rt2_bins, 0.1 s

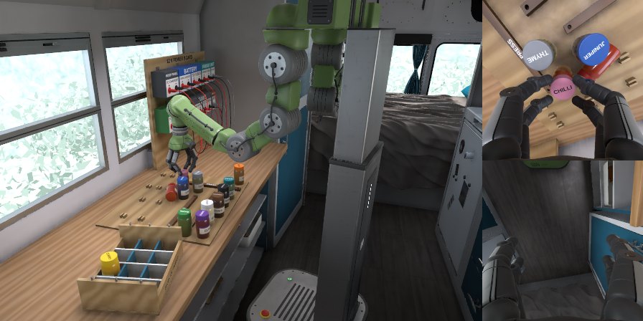R 150 -595 169, 0 0 -100, 100 2 0, 126, tips 18 -74 147, 18 74 147, -18 74 147, -18 -74 147. L 508 179 97, 0 0 -100, 31 95 0, 28, tips 19 22 147, 18 -23 147, -18 -23 147, -18 24 146. Base. Camera -350 1139 634, 48 -79 -37, -85 -52 0

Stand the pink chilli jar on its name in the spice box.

0 128 128 128 128 128 128 0 128 128 128 128 128 128 128 128 128 128 128 128 128 128 125 128 128 128 215 128 125 128 128 130 128 128 130 128 128 126 128 128 128 128
